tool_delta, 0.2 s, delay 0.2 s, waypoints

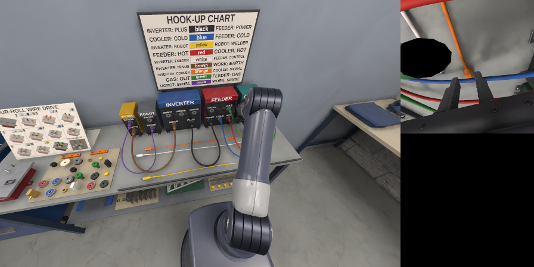R 333 666 619, 41 91 9, -21 0 98, 29. Base. Head -8 48. Camera 718, 0 74 67, 100 0 0

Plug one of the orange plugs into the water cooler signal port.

R509500520499500499499 B500500500
